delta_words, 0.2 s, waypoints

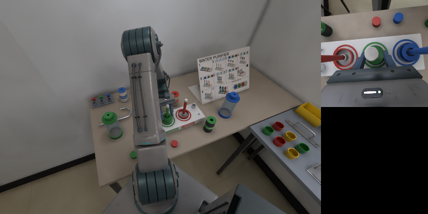R 38 680 522, 19 87 -47, -93 0 -38, 51. Base. Head -52 49. Camera 1609, 0 75 66, 100 0 0

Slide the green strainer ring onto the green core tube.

R left 2 up 1 tipaway 0 close 6 E500500
